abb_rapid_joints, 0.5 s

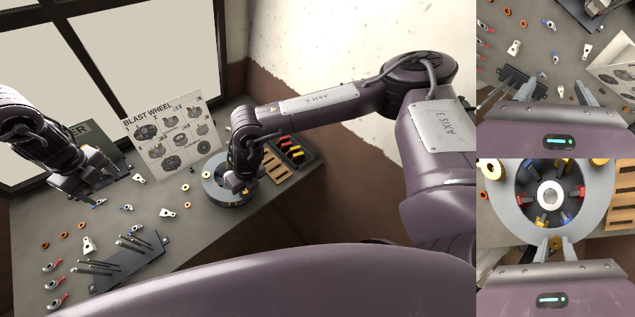R joints 91 30 -110 114 -72 -7 150, 381 -90 904, 0 0 -100, 37 -93 0, 26. L joints 121 60 -131 112 -72 9 12, 437 306 984, 0 0 -100, 81 -59 0, 78. Torso joints 779. Base. Camera 126 -14 1479, 55 -12 -83, -21 -98 0
T_ROB_R: MoveAbsJ [91.2,30.2,-109.7,113.6,-72.0,-6.8,150.2], vmax, fine, tool0;
T_ROB_R: g_MoveTo 25.8;
T_ROB_L: MoveAbsJ [121.1,59.9,-131.0,112.0,-71.8,8.6,12.1], vmax, fine, tool0;
T_ROB_L: g_MoveTo 77.9;
Set_torso [779.3];
Set_base [0.0,0.0,0.0];

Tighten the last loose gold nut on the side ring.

T_ROB_R: MoveAbsJ [91.7,29.9,-110.3,113.6,-71.6,-6.5,142.7], vmax, fine, tool0;
T_ROB_R: g_MoveTo 41.2;
Set_base [-0.1,0.0,0.0];
